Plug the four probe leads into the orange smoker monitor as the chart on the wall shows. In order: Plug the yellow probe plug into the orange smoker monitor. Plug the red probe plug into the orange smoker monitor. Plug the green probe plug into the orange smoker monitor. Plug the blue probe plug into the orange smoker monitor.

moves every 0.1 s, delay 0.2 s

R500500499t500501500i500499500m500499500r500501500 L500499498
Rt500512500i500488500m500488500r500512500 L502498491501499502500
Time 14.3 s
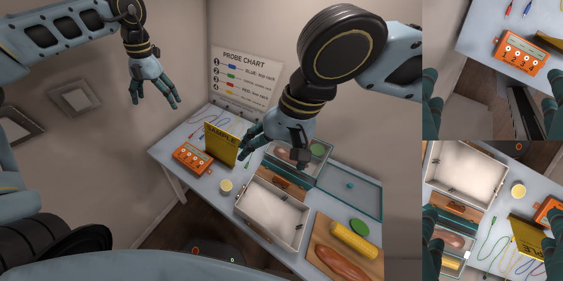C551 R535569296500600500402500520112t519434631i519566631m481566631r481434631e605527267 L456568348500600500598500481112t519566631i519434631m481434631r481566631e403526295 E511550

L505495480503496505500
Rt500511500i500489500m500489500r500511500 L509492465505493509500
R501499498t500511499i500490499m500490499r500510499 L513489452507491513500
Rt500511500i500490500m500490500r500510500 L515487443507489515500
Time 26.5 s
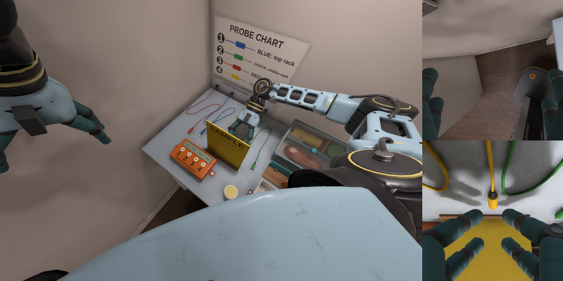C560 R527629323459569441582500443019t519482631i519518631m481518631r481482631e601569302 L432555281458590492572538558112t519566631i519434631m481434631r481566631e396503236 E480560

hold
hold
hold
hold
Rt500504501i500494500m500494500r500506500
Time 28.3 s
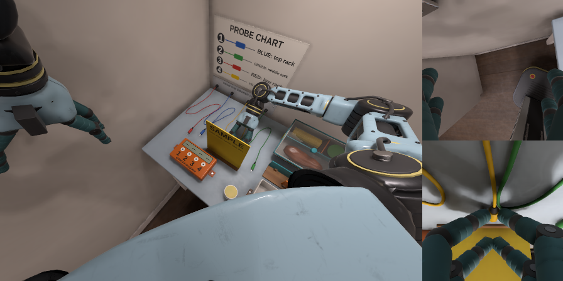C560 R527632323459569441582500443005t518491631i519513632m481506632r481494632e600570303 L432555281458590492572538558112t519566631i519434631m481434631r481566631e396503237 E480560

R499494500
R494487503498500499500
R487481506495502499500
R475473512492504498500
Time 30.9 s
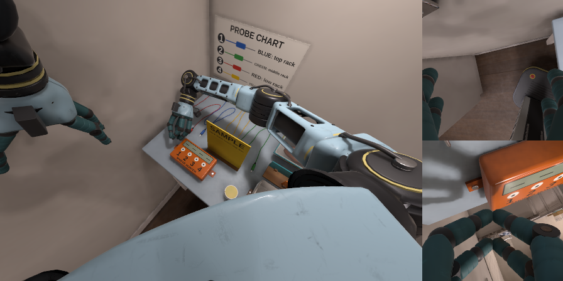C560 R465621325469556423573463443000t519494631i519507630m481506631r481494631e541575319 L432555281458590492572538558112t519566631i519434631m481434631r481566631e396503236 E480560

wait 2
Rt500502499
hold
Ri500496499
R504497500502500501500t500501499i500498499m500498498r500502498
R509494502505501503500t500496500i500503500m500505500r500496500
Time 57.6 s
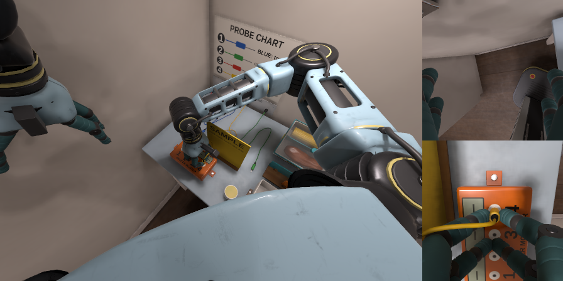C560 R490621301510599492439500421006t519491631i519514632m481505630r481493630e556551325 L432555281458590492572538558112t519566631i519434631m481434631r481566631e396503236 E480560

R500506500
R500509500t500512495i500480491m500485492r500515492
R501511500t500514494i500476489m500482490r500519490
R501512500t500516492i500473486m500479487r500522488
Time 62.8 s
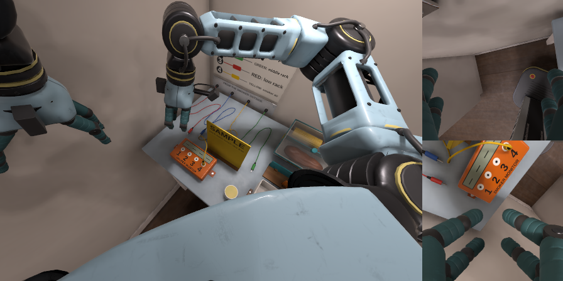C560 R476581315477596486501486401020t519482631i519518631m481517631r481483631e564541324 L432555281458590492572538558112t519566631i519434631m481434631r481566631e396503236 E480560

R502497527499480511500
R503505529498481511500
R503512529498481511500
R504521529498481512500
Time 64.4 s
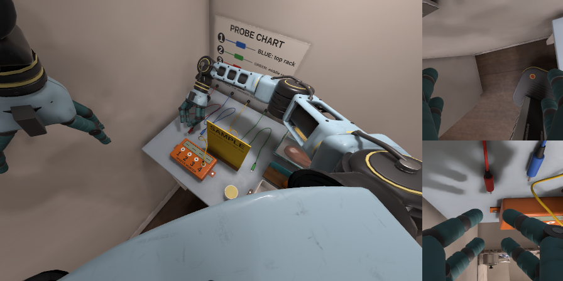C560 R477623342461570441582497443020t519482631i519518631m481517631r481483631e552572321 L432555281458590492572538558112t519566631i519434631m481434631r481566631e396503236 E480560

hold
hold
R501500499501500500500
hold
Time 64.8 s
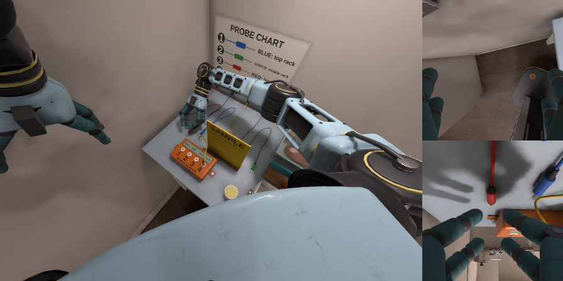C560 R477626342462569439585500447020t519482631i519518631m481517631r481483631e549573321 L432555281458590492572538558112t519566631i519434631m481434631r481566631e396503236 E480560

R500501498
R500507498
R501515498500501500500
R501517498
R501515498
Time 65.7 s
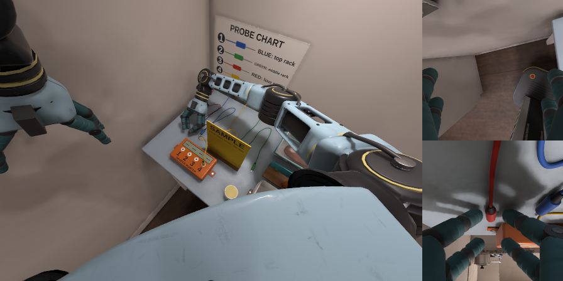C560 R477632342461569439584500446020t519482631i519518631m481517631r481483631e548575320 L432555281458590492572538558112t519566631i519434631m481434631r481566631e396503236 E480560

Ri500499500
Rt500505500i500495500m500496500r500505500
hold
Rt500505500i500495500m500496500r500505500
Rt500505500i500495500m500496500r500505500
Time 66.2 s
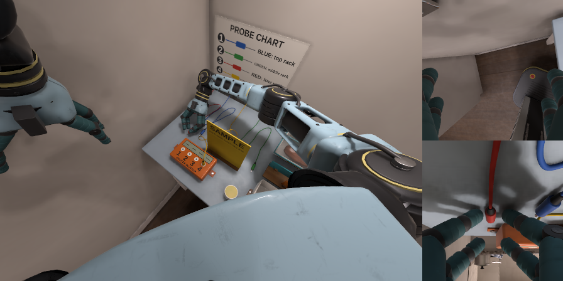C560 R477632342461569439584500446015t519485631i519516631m481515631r481486631e548575320 L432555281458590492572538558112t519566631i519434631m481434631r481566631e396503236 E480560

Rt500505500i500494500m500496500r500505500
Rt500505500m500496500r500505500
Rt500501500i500499500m500495501r500505500
Ri500499499m500496500r500505500
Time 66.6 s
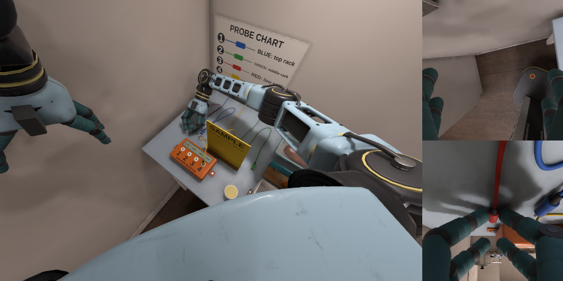C560 R477632342461569439584500446008t519490632i519514632m481511631r481491631e548575320 L432555281458590492572538558112t519566631i519434631m481434631r481566631e396503236 E480560

Rm500495500
Rt500504498i500494498m500497498r500503498
Rt500507497i500489496m500492496r500508496
hold
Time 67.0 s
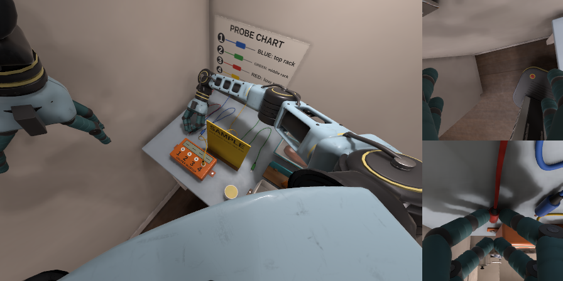C560 R477632342461569439584500446008t518490631i519514631m481508632r481494632e548575320 L432555281458590492572538558112t519566631i519434631m481434631r481566631e396503236 E480560

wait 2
R500499499
R500498499
R500495499
R500492500t500504499i500492498m500496498r500505498
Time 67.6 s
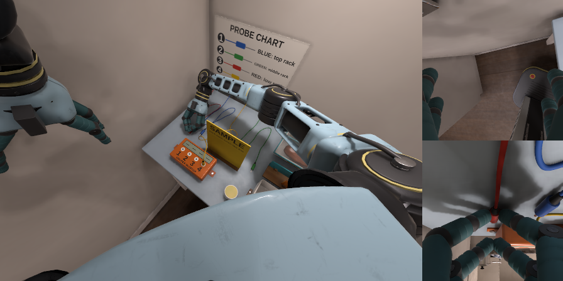C560 R477632342461569439584500446006t518491631i519513631m481507631r481495631e548575320 L432555281458590492572538558112t519566631i519434631m481434631r481566631e396503236 E480560

R500484505499501499500t500503499i500493498r500504498
R499476511498502498500
R496468514499503498500m500496498
R494465513502503500500
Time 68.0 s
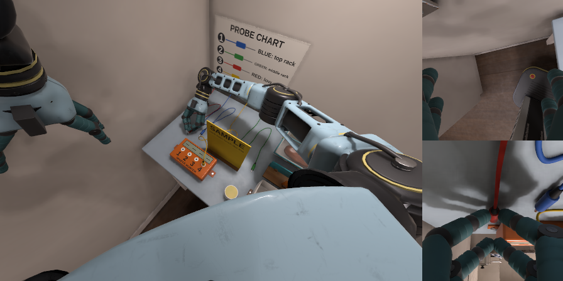C560 R477629343461569439584499445006t518491631i519513631m481507631r481495631e547573321 L432555281458590492572538558112t519566631i519434631m481434631r481566631e396503236 E480560

R491466504504503501500
R489469492504503502500
R487473476503503501500
R484477463500503500500
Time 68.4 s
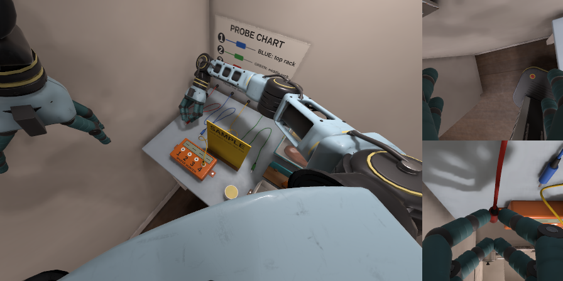C560 R474617347459571442582500442006t518491631i519513631m481508631r481495631e549569322 L432555281458590492572538558112t519566631i519434631m481434631r481566631e396503236 E480560

R483486452494502497500
R483495448489501494500
R486504454484500491500t500505498i500492497m500495498r500505498
R490511465482500489500i500491496m500494497r500506497
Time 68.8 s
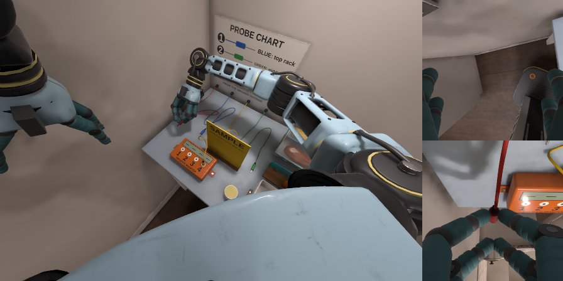C560 R468610335458571443580498440006t518491631i519513631m481508631r481495631e554569322 L432555281458590492572538558112t519566631i519434631m481434631r481566631e396503236 E480560

R496518481481500489500t500506498i500490496m500493497r500507497
R500521493483501490500t500504498i500493497m500496498r500504498
R502522501486501491500t500504499i500494498m500496499
R503520504490501493500
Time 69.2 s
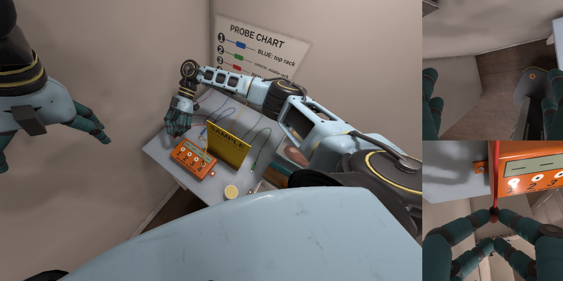C560 R465614324467562429578476442006t518491631i519513631m481507630r481495631e546573321 L432555281458590492572538558112t519566631i519434631m481434631r481566631e396503236 E480560

R502513503494500496500i500493498
hold
hold
hold
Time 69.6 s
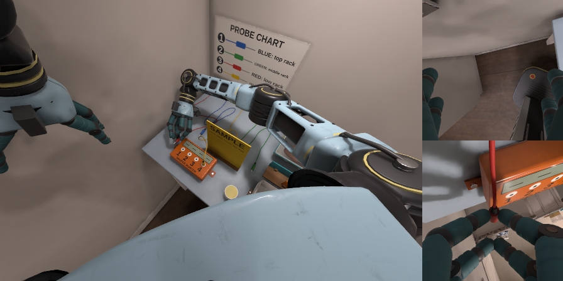C560 R466620325470555422575463446006t518491631i519513631m481508631r481495631e539574319 L432555281458590492572538558112t519566631i519434631m481434631r481566631e396503236 E480560

hold
R502503499501502499500
R502506498
R503507498
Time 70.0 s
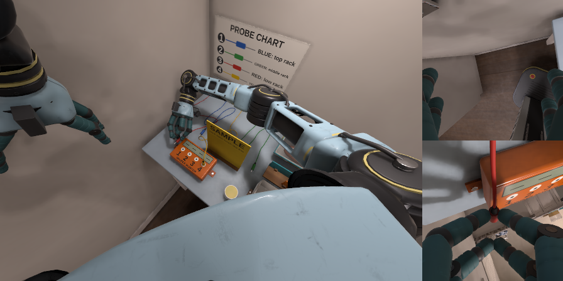C560 R466621325470555422575463445006t518491632i519513632m481507631r481495631e539574319 L432555281458590492572538558112t519566631i519434631m481434631r481566631e396503236 E480560

R502506497500501500500
R502505497
R502505497m500496498
R503504498i500494498r500503499
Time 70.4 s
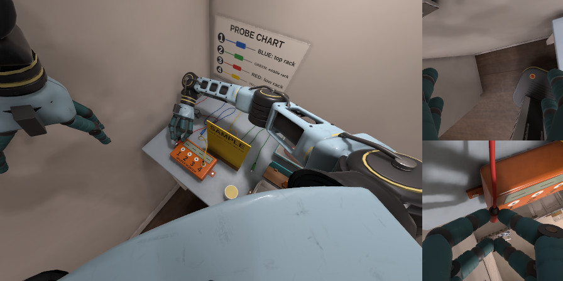C560 R466623324469555423574463444006t518491632i519513632m481507631r481495631e541576319 L432555281458590492572538558112t519566631i519434631m481434631r481566631e396503236 E480560

R503505498
Rm500497499
Rt501503499
hold
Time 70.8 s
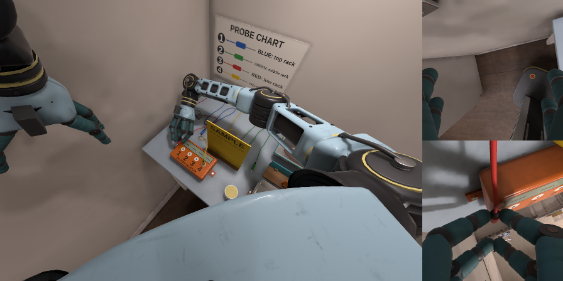C560 R467624324469555423574462444008t518491631i519515632m481507631r481494631e541576319 L432555281458590492572538558112t519566631i519434631m481434631r481566631e396503236 E480560

hold
hold
R500499500t500506497i500487495m500492496r500508496
R500497500t500509496i500481492m500487494r500513493
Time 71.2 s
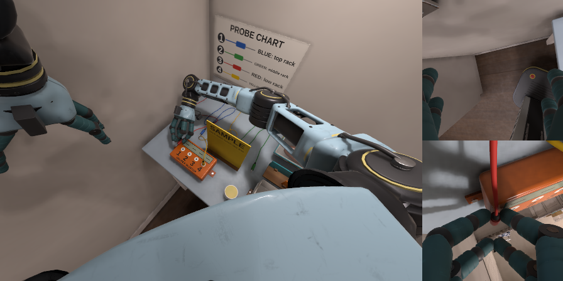C560 R467625324469555423574462444008t519491631i519515632m481508631r481494631e541576319 L432555281458590492572538558112t519566631i519434631m481434631r481566631e396503236 E480560

R499494501t500510495i500479491m500485492r500515492
R498491501t500507497i500485494m500490495r500510495
R497490501502503496500t500505498i500490496m500494498r500506498
R497490499503506492500
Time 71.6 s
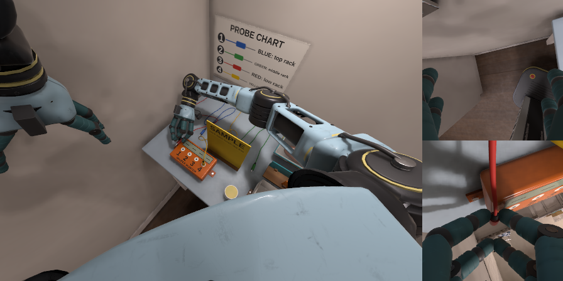C560 R466623325469555423574462444006t519491631i519513632m481506630r481495630e541576319 L432555281458590492572538558112t519566631i519434631m481434631r481566631e396503236 E480560

R496490498505509487500
R496490497505510484500r500506497
R496489496506511482500i500489496m500493497r500507497
R497489494506512481500t500507497i500487495m500491496r500509496
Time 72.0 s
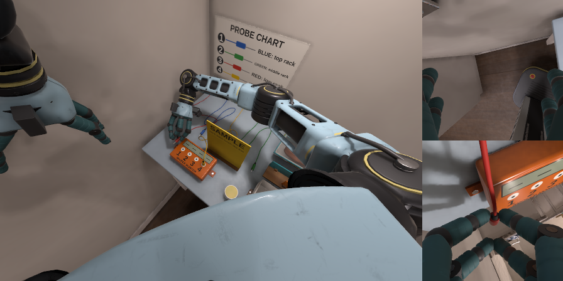C560 R465620325471563428563456436007t519491631i519514632m481507631r481495631e543573320 L432555281458590492572538558112t519566631i519434631m481434631r481566631e396503236 E480560

R497489492507512481500t500508497i500485494m500490495r500510495
R498490491507512481500t500509496i500484493m500488494r500512494e501480505
R500490490507512481500t500510495i500482492m500487493r500513493
R501491490507512481500t500511495i500481491m500486492r500514492
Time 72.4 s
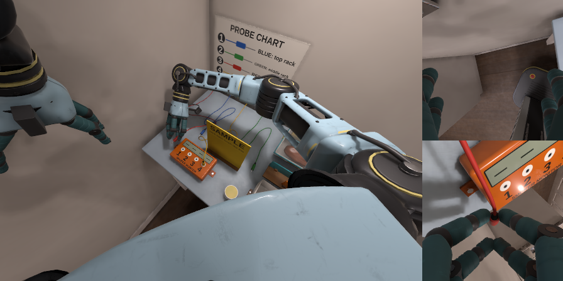C560 R464617323477574437542450425006t519491631i519513632m481507631r481495631e544567322 L432555281458590492572538558112t519566631i519434631m481434631r481566631e396503236 E480560

R503491489507512481500
R504492489507512481500m500486493
R506493488507512481500
R508495487506512480500
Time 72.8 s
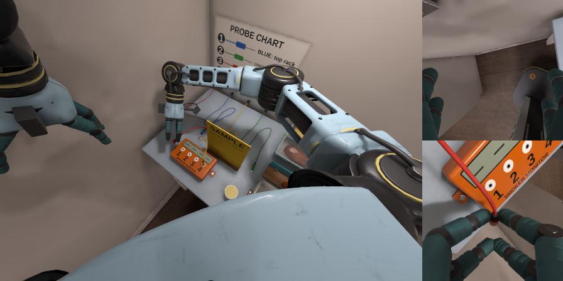C560 R464614320486584447518449416006t519491631i519513631m481506630r481496630e544561324 L432555281458590492572538558112t519566631i519434631m481434631r481566631e396503236 E480560

R510496487506512480500
R512496487507512481500
R514497486507512481500
R517498486507512481500
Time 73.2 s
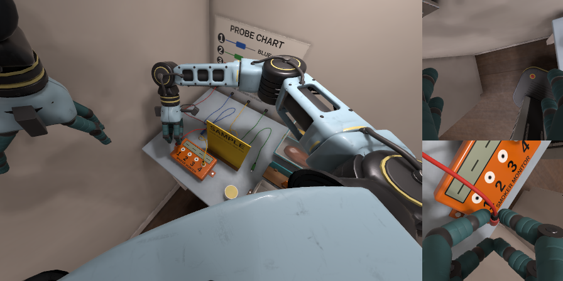C560 R467613316500589455494455411006t519491631i519513631m481507630r481496630e542556324 L432555281458590492572538558112t519566631i519434631m481434631r481566631e396503236 E480560

R519500486506513481500
R521502486506513481500
R522503486506513481500
R522505486506512481500
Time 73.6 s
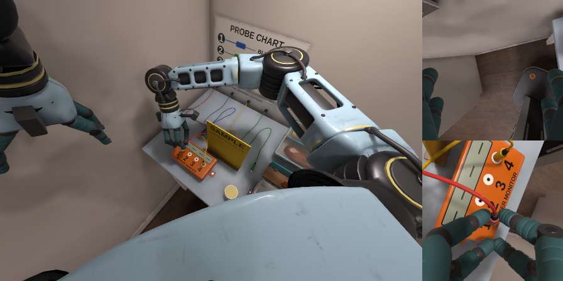C560 R474613311513591461471466411006t519491631i519513631m481507630r481496630e542552324 L432555281458590492572538558112t519566631i519434631m481434631r481566631e396503236 E480560

R520507488506512481500
R517510490506512481500
R513511493506512482500
R510511495505511484500t500507497i501486494m500490495r500509495
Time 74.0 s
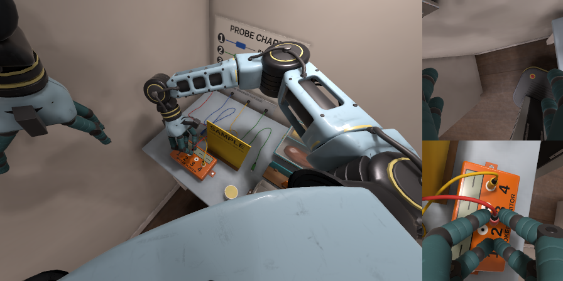C560 R481616307528589464451481415006t519491631i519513631m481507630r481496630e540551324 L432555281458590492572538558112t519566631i519434631m481434631r481566631e396503236 E480560

R506510498504508488500t500505499i501490497m500495498r500505498
R504508498503506491500i501490496
R502505499i501490496
Ri501490496
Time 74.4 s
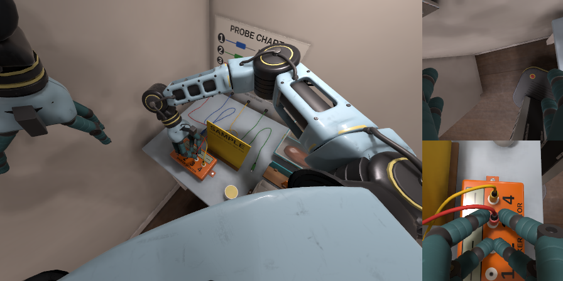C560 R484619306539585465440494420007t519490632i519513632m481507630r481495631e536552323 L432555281458590492572538558112t519566631i519434631m481434631r481566631e396503236 E480560

R501500499501500499500
hold
hold
R500502499502500499500
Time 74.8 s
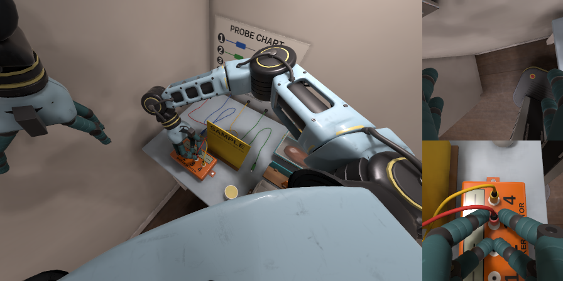C560 R484620306541585465439497421007t519490632i519513632m481507630r481495631e535552323 L432555281458590492572538558112t519566631i519434631m481434631r481566631e396503236 E480560

R500504499504501497500
R500506499
R501505499
R501505499
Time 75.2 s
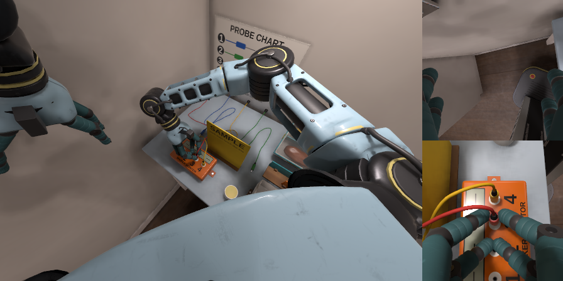C560 R484621306543584468439501421007t519490632i519513632m481507630r481495631e533552322 L432555281458590492572538558112t519566631i519434631m481434631r481566631e396503236 E480560

R501504499t499506497i501490496
R501503499i501490496
R501502499i501490496
R501502499i501490496
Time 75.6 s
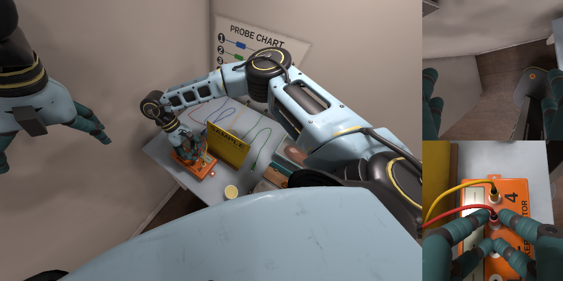C560 R483623306543584468438501421007t518490631i519513632m481507630r481495631e533553322 L432555281458590492572538558112t519566631i519434631m481434631r481566631e396503236 E480560

Rt500507498i501489496m500492497r500508497
Rt500508497i501487495m500491496r500510496
Rt500509496i501486494m500489495r500511494
Rt500510495i501484493m500488494r500512493
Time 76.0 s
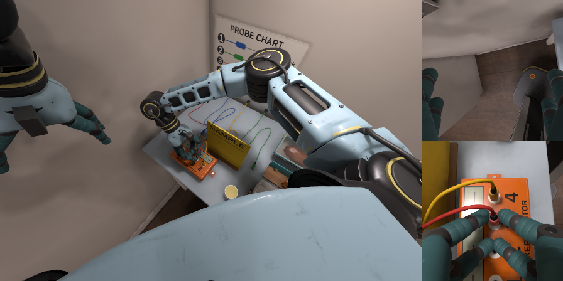C560 R483623306543584468438501421007t518490631i519513631m481507630r481495631e533553322 L432555281458590492572538558112t519566631i519434631m481434631r481566631e396503236 E480560

R501500499501500501500t500512495i501482492m500485493r500514492
R501499499504500505500i501482492
R500498500507500510500i501482492
R500497500509500514500i501482492
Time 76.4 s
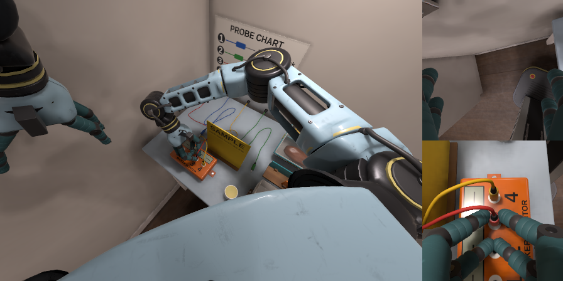C560 R483623306542585469438502421006t518491631i519513631m481507630r481496630e534552322 L432555281458590492572538558112t519566631i519434631m481434631r481566631e396503236 E480560

R500496500511500515500
R501496500511500515500
R501496500511499515500
R501496499510499515500
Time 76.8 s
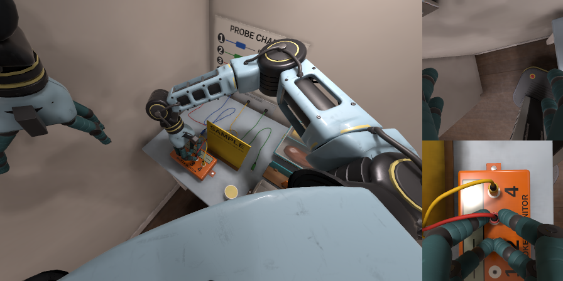C560 R483622306527594480438501421006t518491631i519513631m481507630r481496630e541548324 L432555281458590492572538558112t519566631i519434631m481434631r481566631e396503236 E480560

R501497498510500515500
R502498498507500511500
R501499499
hold
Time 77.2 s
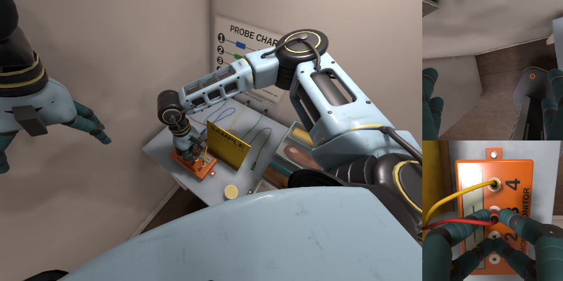C560 R483621306511599492439500421006t518491631i519513631m481507630r481496630e549545325 L432555281458591492572538558112t519566631i519434631m481434631r481566631e396503236 E480560

hold
R499500500t500514493i500478489m500482490r500517490
Rt500520488i500469481m500473482r500527482
R500501500t500523487i500466478m500470479r500529479
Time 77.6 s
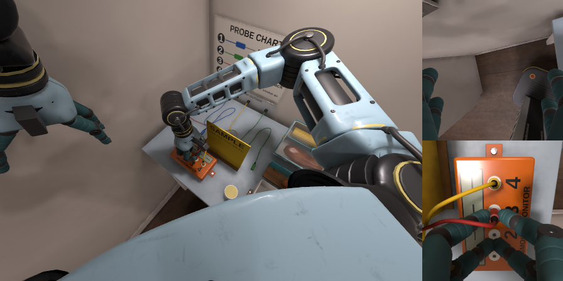C560 R483621306509599493439500421006t518491631i519513631m481506630r481496630e550545325 L432555281458590492572538558112t519566631i519434631m481434631r481566631e396503236 E480560

R500503500500500500500t500517491i500473485m500477486r500523486
R500505500t500511496i500482492m500486493r500514493
R500506499t500512495i500479490m500483491r500517491
R500507499t500515493i500475488m500480489r500520488
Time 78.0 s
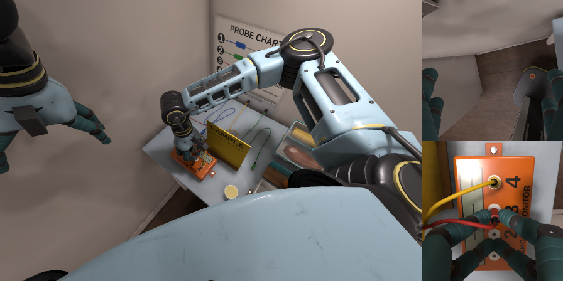C560 R482621307509599492439500421005t519492630i519513631m481506630r481496630e549545325 L432555281458590492572538558112t519566631i519434631m481434631r481566631e396503237 E480560

R501506499t500518491i500472485m500477486r500523485
R501505500t500519489i500469482m500474483r500526482
Rt500521488i500467480m500471481r500528480
Rt500522488i500465478m500470479r500529479
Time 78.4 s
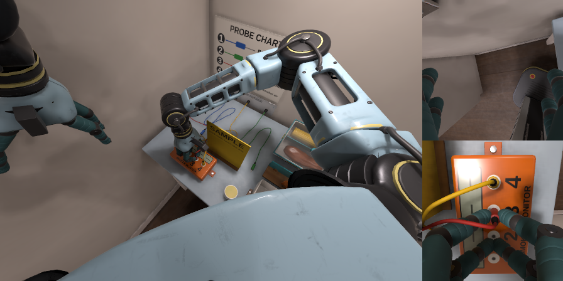C560 R482623307510599492439500421005t519492630i519513631m481506630r481496630e549546326 L432555281458590492572538558112t519566631i519434631m481434631r481566631e396503237 E480560

Rt500521488
hold
Ri500466479m500471480
Rt500514493i500474486m500479487r500520487
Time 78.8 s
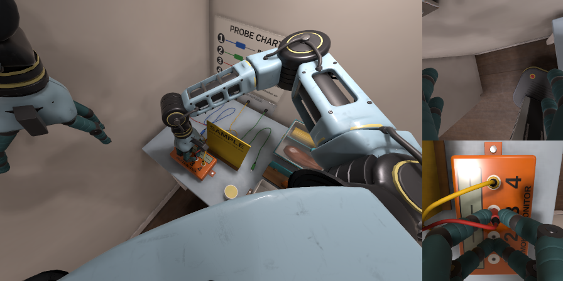C560 R482623307510599492439500421004t519492630i519513631m481506630r481496630e549546326 L432555281458590492572538558112t519566631i519434631m481434631r481566631e396503237 E480560

Rt500501499i500490496m500497497r500502497
Rt500491501i500503500m500510501r500488501
Rt499490501i500505500m500511501r500487501
Rt499491500i500506500
R501500499t500496501
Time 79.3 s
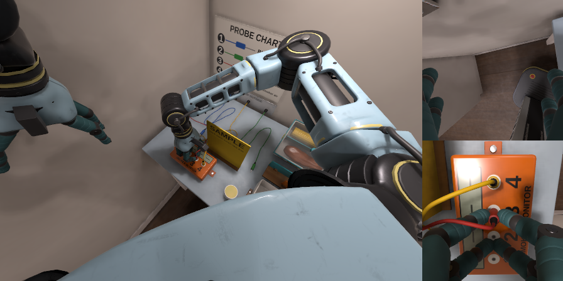C560 R482623307510599492439500421010t519487631i519514631m481510630r481491630e549546325 L432555281458590492572538558112t519566631i519434631m481434631r481566631e396503237 E480560

Rt500499500i500501500
Rt500501500
R500498499
R500496499t500501500
